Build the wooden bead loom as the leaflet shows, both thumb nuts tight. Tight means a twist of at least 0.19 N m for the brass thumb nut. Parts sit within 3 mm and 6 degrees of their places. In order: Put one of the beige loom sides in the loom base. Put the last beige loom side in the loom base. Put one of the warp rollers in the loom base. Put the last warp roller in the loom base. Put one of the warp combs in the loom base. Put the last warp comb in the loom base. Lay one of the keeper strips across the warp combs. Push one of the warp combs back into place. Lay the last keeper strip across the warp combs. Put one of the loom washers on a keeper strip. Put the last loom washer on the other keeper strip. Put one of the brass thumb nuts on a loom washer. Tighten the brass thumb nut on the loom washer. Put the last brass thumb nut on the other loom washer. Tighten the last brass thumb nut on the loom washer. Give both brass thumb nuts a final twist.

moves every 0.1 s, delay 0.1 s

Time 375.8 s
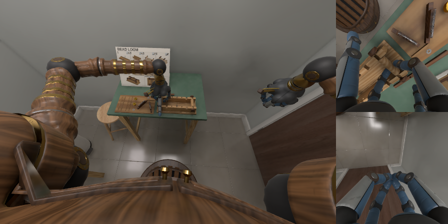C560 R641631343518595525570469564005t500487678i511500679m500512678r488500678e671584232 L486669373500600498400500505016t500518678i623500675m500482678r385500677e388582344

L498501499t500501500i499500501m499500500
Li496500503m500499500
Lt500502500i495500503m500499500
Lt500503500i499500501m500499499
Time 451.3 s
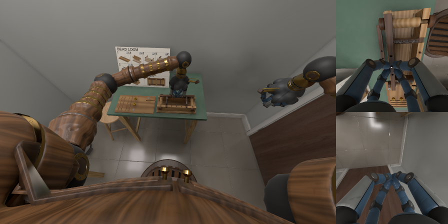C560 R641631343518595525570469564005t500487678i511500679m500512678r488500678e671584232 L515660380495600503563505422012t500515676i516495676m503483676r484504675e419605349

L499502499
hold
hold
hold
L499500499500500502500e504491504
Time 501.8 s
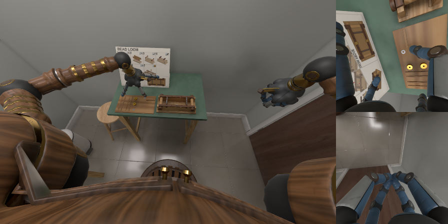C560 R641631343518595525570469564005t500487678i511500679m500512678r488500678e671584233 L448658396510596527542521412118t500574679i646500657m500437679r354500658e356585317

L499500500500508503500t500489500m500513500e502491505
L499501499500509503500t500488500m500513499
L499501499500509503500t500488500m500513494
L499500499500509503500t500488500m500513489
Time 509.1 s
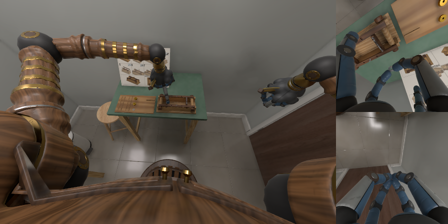C560 R641631343518595525570469564005t500487678i511500679m500512678r488500678e671584233 L498645383506598518402510482011t500515663i622500674m500484663r379500675e393559348

L550517493485510507500e567514525
L535524495489507505500e550518516
L520524497494505502500e530517508
L506519498e513514503
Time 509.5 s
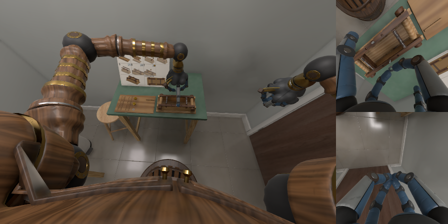C560 R640631343518595525570469564005t500487678i511500679m500512678r488500678e670583232 L514655381499600500400499494011t500515663i622500674m500484663r379500675e414565355

L499515498e505512501
L498508499
L499504499
L500502499
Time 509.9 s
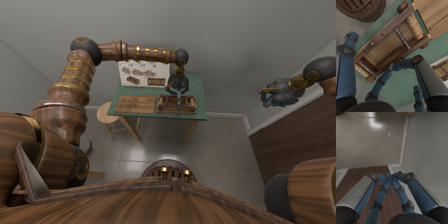C560 R641631343518595525570469564005t500487678i511500679m500512678r488500678e671584232 L515659381500600500400500494011t500515663i622500674m500484663r379500675e416568356

L499501500
L498500500500501500500
L498499499
hold
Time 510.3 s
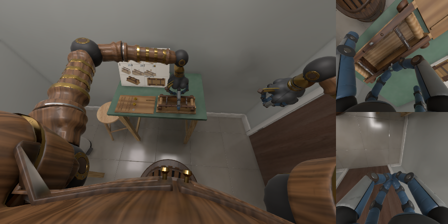C560 R641631343518595525570469564005t500487678i511500679m500512678r488500678e671584232 L515660381500600500400500495011t500515663i622500674m500484663r379500675e415569356

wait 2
L499501500
L498503500500499500500
L498504500
L499504499
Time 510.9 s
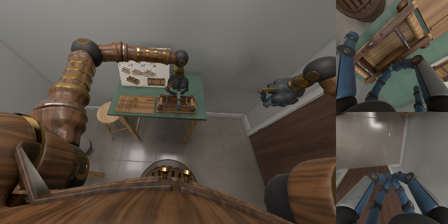C560 R641631343518595525570469564005t500487678i511500679m500512678r488500678e671584232 L515661381499600500400499494011t500515663i622500674m500484663r379500675e415570356

L499504499
L499505499
L499505499
L499504499
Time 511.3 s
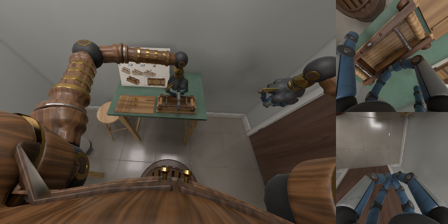C560 R641631343518595525570469564005t500487678i511500679m500512678r488500678e671584232 L515663381500600500400500494011t500515663i622500674m500484663r379500675e416571356

L499504499
L499504499
L499503499
hold
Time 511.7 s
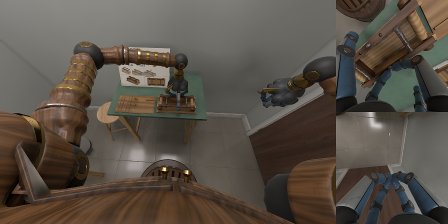C560 R641631343518595525570469564005t500487678i511500679m500512678r488500678e671584232 L515665381500600500400500494011t500515663i622500674m500484663r379500675e416573355

hold
hold
L499498499t500498499m499504498
Lt500499500m500501500
L499498499t500501500m500499500
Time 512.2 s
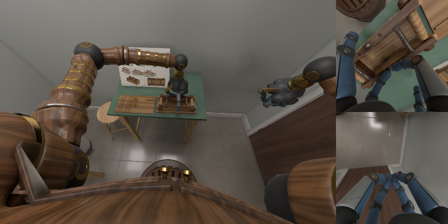C560 R641631343518595525570469564005t500487678i511500679m500512678r488500678e671584232 L515665381500600500400500494011t500515664i622500674m500484663r379500675e416572355

L499498499t500502500m501498500
L498498499t500503500m500497500
L499497499t500507500i511500494m500493500r489500493
L499491500t500508499i516500490m500493499r484500490
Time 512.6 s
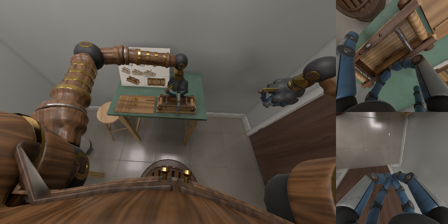C560 R641631343518595525570469564005t500487678i511500679m500512678r488500678e671584232 L515665381500600500400500494014t500517664i622500674m500482663r379500675e416572355

L498485499i515500490r484500489e499490500
L487481496502502499500i511500491r487500490e489486498
L474481493504504498500i509500492r490500492e471486493
L458485489510506496500e449489485
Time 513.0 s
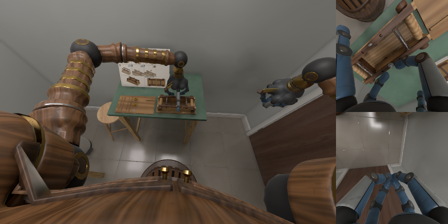C560 R641632343518595525570469564005t500487678i511500679m500512678r488500678e671584232 L512660380500600502400500495029t500524663i639500664m500476662r361500663e413568355

L447488487515509495500i504500496e433486475
L441493484516511496500r498500499e434489469
L441497483514512499500e439490466
L441500484510512503500i501500500e448486466
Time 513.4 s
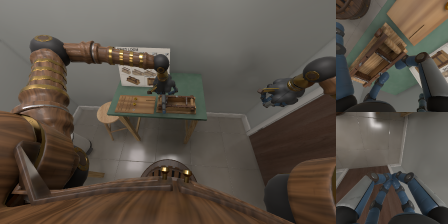C560 R641631343518595525570469564005t500487678i511500679m500512678r488500678e671584232 L492654376507597521401506509029t500524663i645500658m500476662r354500658e386562344

L441502486505513506500e455484466
L441505486500513507500e462483466
L441506486497512508500e469479468
L442510487492512508500e474480471
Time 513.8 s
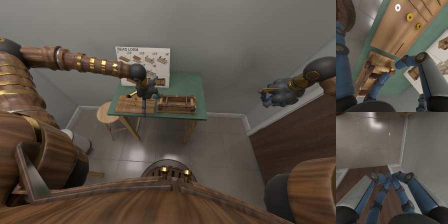C560 R641631343518595525570469564005t500487678i511500679m500512678r488500678e671584233 L463655369505596528405496531029t500524663i646500657m500476662r354500657e361552324

L443515489487512507500e481484476
L449522490484510505500
L457527492484509503500
L471529495488507501500
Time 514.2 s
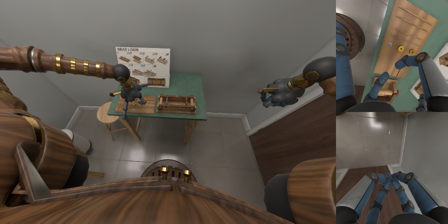C560 R641631343518595525570469564005t500487678i511500679m500512678r488500678e671584233 L439664364500600509413496548029t500524663i646500658m500476662r354500657e354550315

L484528497493504501500
L493522497
L498515498500501500500
L500509499e503505504
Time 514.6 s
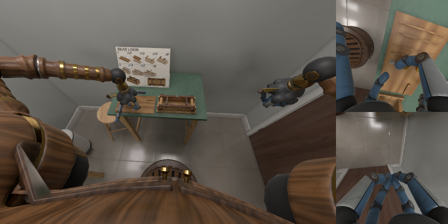C560 R641631343518595525570469564005t500487678i511500679m500512678r488500678e671584232 L433675362500600500416500554029t500524663i646500658m500476662r354500658e353557315

L500505499
L500502500
hold
L499500499
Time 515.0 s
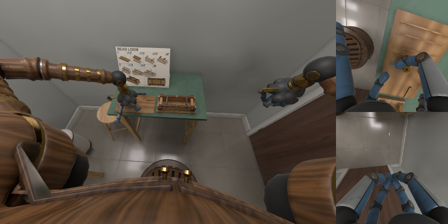C560 R641631343518595525570469564005t500487678i511500679m500512678r488500678e671584233 L433677362500600500416500554029t500524663i646500658m500476662r354500658e353557316

hold
hold
hold
L500507499
L499514499
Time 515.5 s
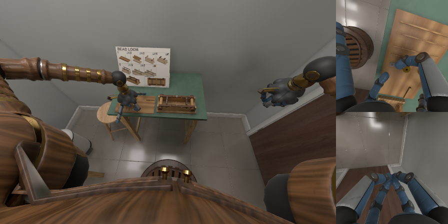C560 R641631343518595525570469564005t500487678i511500679m500512678r488500678e671584233 L433679362500600500416500554029t500524663i646500658m500476662r354500658e353558316

L499513499
L499509499
hold
L500501499
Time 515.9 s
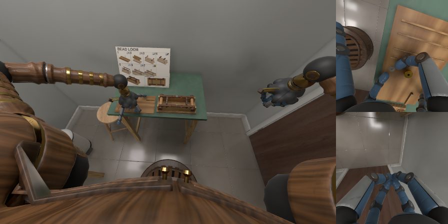C560 R641631343518595525570469564005t500487678i511500679m500512678r488500678e672584233 L433683362500600500416500554029t500524663i646500658m500476662r354500658e354561317

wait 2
Lt500498500m500502500
Lt500495500m500505500
hold
Lt500495500m500505500
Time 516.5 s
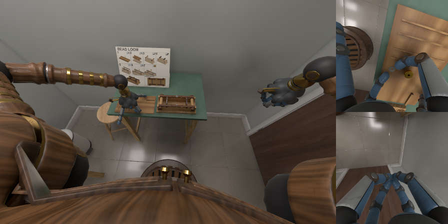C560 R641631343518595525570469564005t500487678i511500679m500512678r488500678e671584233 L433683362500600500416500554023t500521663i646500658m500478663r354500658e354561317

Lt500495500m500505500
Lt500495500m500505500
Lt500495500m500505500
Lt500495500m500505500
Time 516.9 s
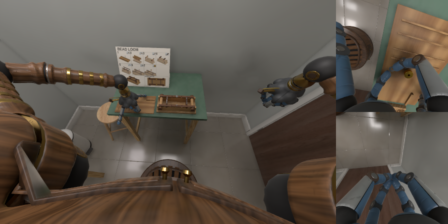C560 R641631343518595525570469564005t500487678i511500679m500512678r488500678e671584233 L433683362500600500416500554011t500515663i646500658m500484663r354500658e354561317

Lt500499499m500502498
Lt500498497i498500502m500505495r503500502
L499501499t500497496i493500506m500506494r507500506
Lt500496497i491500507m500506496r508500506
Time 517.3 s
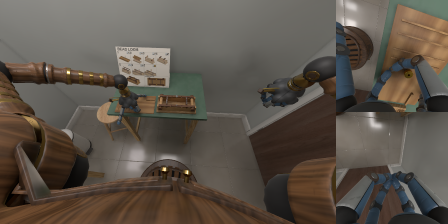C560 R641631343518595525570469564005t500487678i511500679m500512678r488500678e671584233 L433683362500600500416500554011t500515663i645500659m500484663r356500659e353561317

L500500499i492500507r508500506
L500501499i492500506r508500506
Li492500506r508500505
Li494500504r508500505
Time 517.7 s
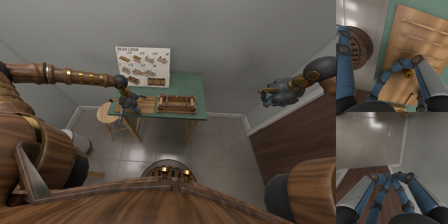C560 R641631343518595525570469564005t500487678i511500679m500512678r488500678e671584233 L433684362500600500416500554011t500515663i634500667m501484663r364500665e353562317

Lr508500505
Li498500501r508500505
Li497500501r508500505
L499502498499500501500
Li496500502r508500505
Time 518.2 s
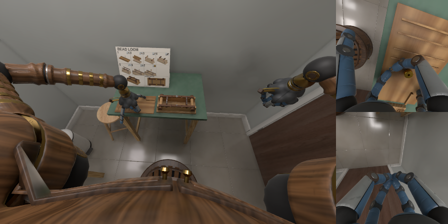C560 R641631343518595525570469564005t500487678i511500679m500512678r488500678e671584233 L433683362501600501416500554011t500515663i627500672m500484663r367500667e353562316

L498500498i495500503
L498492499
L500482499499499501500
L505467499502497501500r507500504
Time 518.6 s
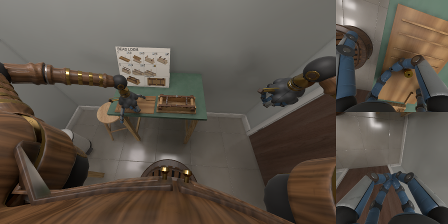C560 R641631343518595525570469564005t500487678i511500679m500512678r488500678e671584233 L433681362500600501416500554011t500515663i622500674m500484663r373500671e353559316

L511456499506495501500e503471499
L523453498511492500500
L537456496514490498500
L547464496514489496500
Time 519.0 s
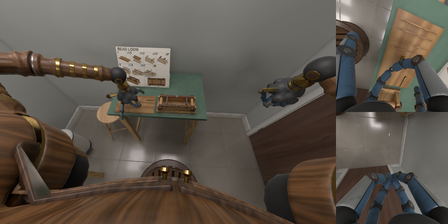C560 R641631343518595525570469564005t500487678i511500679m500512678r488500678e671584233 L440662362500599513411494544011t500515663i622500675m500484663r378500674e354548316

L553473497511489494500
L557482497506488493500e528512533
L559487497502487492500e535514537
L561491498498488492500e541517538
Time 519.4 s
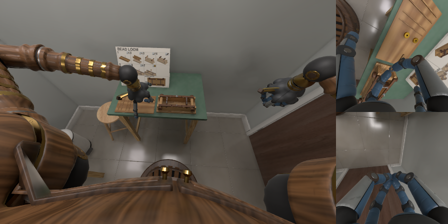C560 R641631343518595525570469564005t500487678i511500679m500512678r488500678e671584233 L464652361504596527404497527011t500515663i622500675m500484663r378500674e366552329

L561495497495488494500e546518539
L560498497490488497500e554517539
L559501498486489500500e560515537
L557505499485491503500e564514533
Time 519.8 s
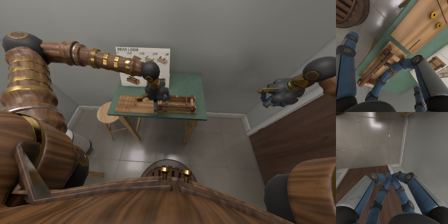C560 R641631343518595525570469564005t500487678i511500679m500512678r488500678e671584233 L491650360506598517400505507011t500515663i621500675m500484663r378500674e389559346

L552507499486492504500e563514527
L540512498491494503500e549516518
L526515498496496502500e534513511
L512515498
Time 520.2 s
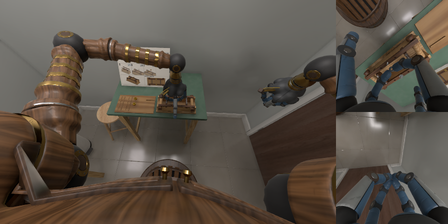C560 R640631343518595525570469564005t500487678i511500679m500512678r488500678e671583232 L512654359499600499400499495011t500515663i621500675m500484663r378500674e411564354

L502512499
L498509499
L499505499
hold
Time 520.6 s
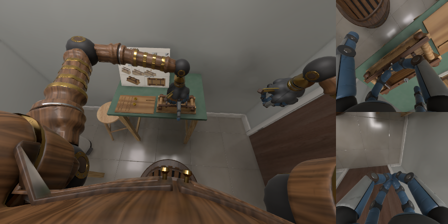C560 R641631343518595525570469564005t500487678i511500679m500512678r488500678e671584232 L514660359499600499400499495011t500515663i621500675m500484663r378500674e413568355

L499501499
hold
hold
L499499500
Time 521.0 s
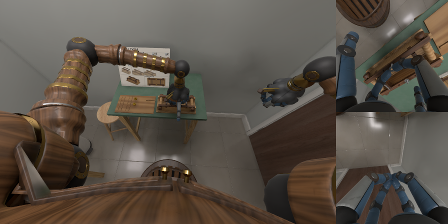C560 R641631343518595525570469564005t500487678i511500679m500512678r488500678e671584232 L514660359499600499400499495011t500515663i621500675m500484663r378500674e412568355

hold
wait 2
L499500499
L498501499501499499500
L498502499
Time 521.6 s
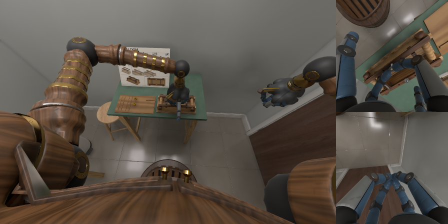C560 R641631343518595525570469564005t500487678i511500679m500512678r488500678e671584232 L514661359499600499400499494011t500515663i621500675m500484663r378500674e412568355

L498504499
L499505499
L499505499
L499504500
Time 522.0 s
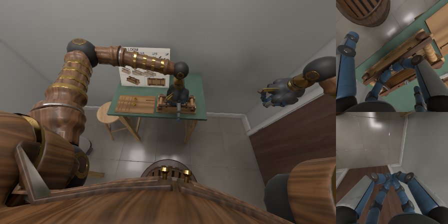C560 R641631343518595525570469564005t500487678i511500679m500512678r488500678e671584232 L514663359500600500400500494011t500515663i621500675m501484663r378500674e412570355

L499504500
L499505500
L499505499
L499503499
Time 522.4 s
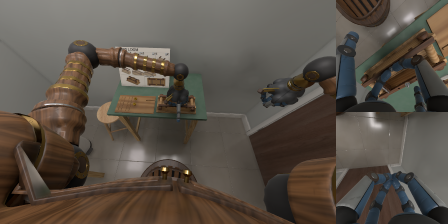C560 R641631343518595525570469564005t500487678i511500679m500512678r488500678e671584233 L514665360500600500400500494011t500515663i621500675m501484663r378500674e412571355

L499501499
hold
hold
L499499499t500498498m499503498
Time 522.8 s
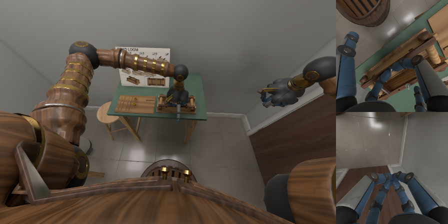C560 R641631343518595525570469564005t500487678i511500679m500512678r488500678e671584233 L514666359500600500400500494011t500515663i621500675m501484663r378500674e412571355

L499498499t500501500m500501500
Lm500499500
L499498499t500502500m500498500
L499498499t500504500i506500497m500495500r494500497
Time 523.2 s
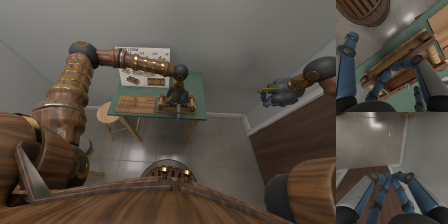C560 R641631343518595525570469564005t500487678i511500679m500512678r488500678e671584232 L514665359500600500400500494012t500515663i621500675m501484663r378500674e412571355

L499497499t500509500i515500491m500491500r487500492
L499492499t500509500i516500490r482500489e502493501
L499487499i513500491m499495500r486500490
L499480499t500502500i509500493r490500492
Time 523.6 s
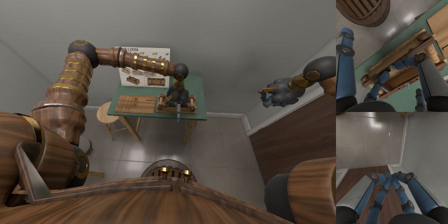C560 R641630343518595525570469564005t500487678i511500679m500512678r488500678e671583233 L514662359500600500400500494029t500525663i637500666m501476663r362500665e412567355

L499477499r494500495
L498483499i505500496
L499489499i504500497r498500498
hold
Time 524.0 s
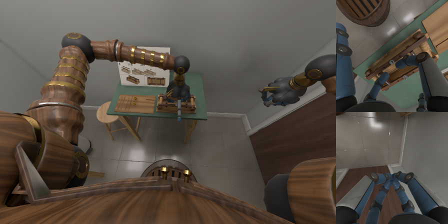C560 R641629343518595525570469564005t500487678i511500679m500512678r488500678e671583233 L514653359500600500400500494031t500526663i644500660m500475663r355500658e411563355

hold
hold
Lt500503503i499500501m500496503r501500501
Lt500521513i490500508m500479513r510500508
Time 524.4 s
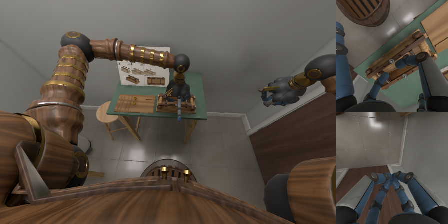C560 R641629343518595525570469564005t500487678i511500679m500512678r488500678e671583233 L514653359500600500400500494033t500527664i645500658m500474664r355500658e411563355

Lt500547518i478500515m500455518r522500515
Lt500566513i470500518m500435513r530500518
Lt500558502i475500513m500442503r526500513
Lt500535496m500463497
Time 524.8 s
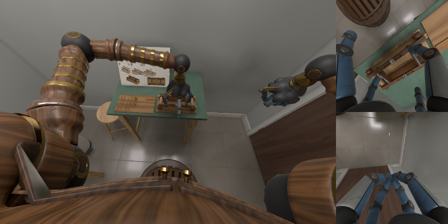C560 R641629343518595525570469564005t500487678i511500679m500512678r488500678e671583233 L514653359500600500400500494166t500595682i616500676m500409683r384500676e411563355

Lm500481496
hold
Li499500500
Lt500501500
